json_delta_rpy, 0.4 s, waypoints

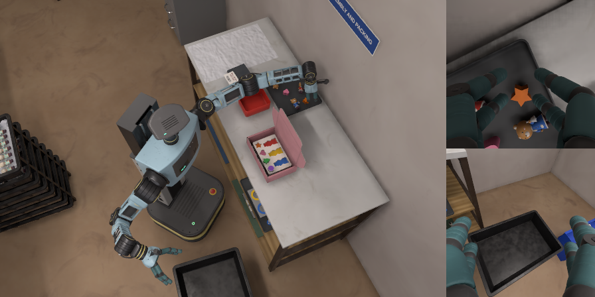R 318 -444 936, 84 13 -53, 27 -94 20, 112, tips 19 -66 131, 19 66 131, -19 66 131, -19 -66 131. L 475 680 859, 21 9 -97, 45 -89 1, 30, tips 19 23 131, 19 -23 131, -19 -24 131, -19 23 131. Base. Camera 668 -530 2519, -25 38 -89, 87 49 -3

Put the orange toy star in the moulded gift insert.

{"right": {"position": {"x": 0.3, "y": -0.2, "z": -0.1}}, "left": {"position": {"x": -1.1, "y": -2.9, "z": -28.8}, "rotation": {"roll": 0.8, "pitch": -0.4, "yaw": -0.4}, "index": {"index_x": 0.0, "index_y": 0.0, "index_z": -0.1}, "middle": {"middle_x": 0.0, "middle_y": -0.5, "middle_z": -0.1}, "ring": {"ring_x": 0.0, "ring_y": 0.3, "ring_z": 0.1}}, "base": {"forward": 0.1, "left": -0.1, "turn_left": 0.0}}
